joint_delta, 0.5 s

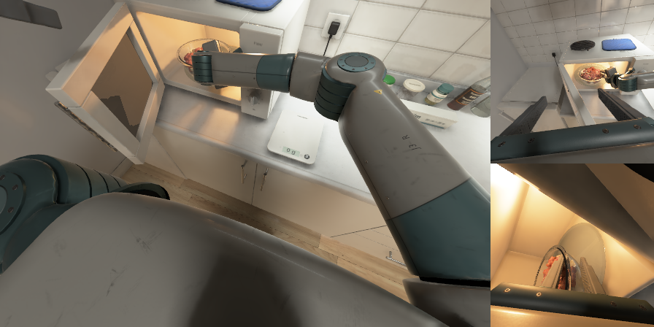R joints 89 -23 -99 69 -152 74 -16, 696 357 116, 86 24 -46, -33 -41 -85, 39. L joints 101 120 -34 143 105 -85 -142, 283 516 377, 83 17 -53, 20 -98 -1, 128. Torso joints 634. Camera 114 30 491, 45 19 -87, 39 -92 0

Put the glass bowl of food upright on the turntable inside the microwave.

R500499500500501501500519
